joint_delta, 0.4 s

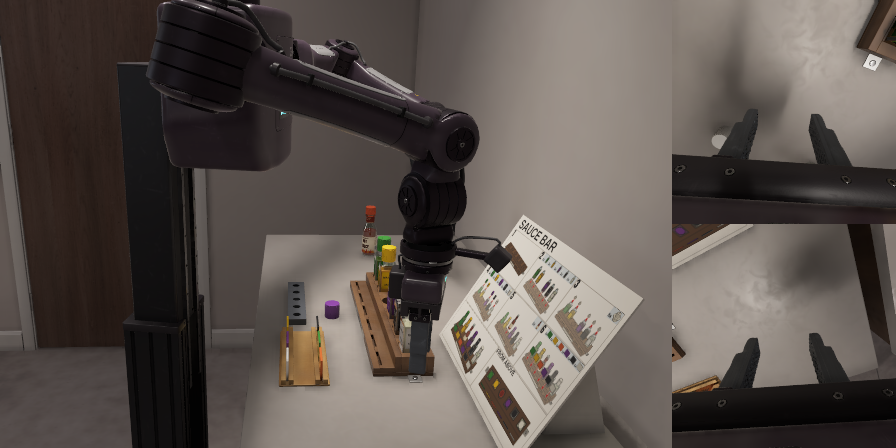R joints 107 78 -124 113 -73 -3 -49, 386 -377 1057, 0 0 -100, -15 -99 0, 50. L joints 97 73 -122 95 -64 0 -134, 424 429 1004, 0 -1 -100, -91 -41 0, 52. Torso joints 913. Base. Camera 336 -1091 1432, -9 96 -27, 99 10 3

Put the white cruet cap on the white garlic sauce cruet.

L425449527280533580664500 B500500500
